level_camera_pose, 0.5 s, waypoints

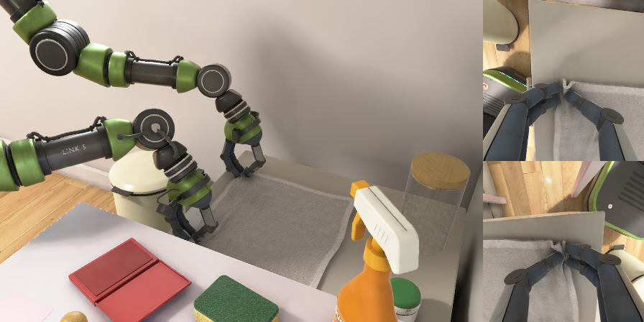R -98 625 683, 1 100 0, -90 1 45, 3, tips 0 -9 142, 12 11 145, -12 11 145. L 4 624 909, 1 100 0, 89 -1 -45, 7, tips 0 11 142, 12 -13 145, -12 -13 145. Camera 639, 0 55 84, 100 0 0
R476656421501600500410501545003t500500500i500500500m500500500 L501656477501600500589499455007t500500500i500500500m500500500

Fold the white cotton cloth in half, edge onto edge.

R476657421500600500410500545029t500484505i500511503m500511503 L501657477500600500589500455028t500514505i500493502m500493502
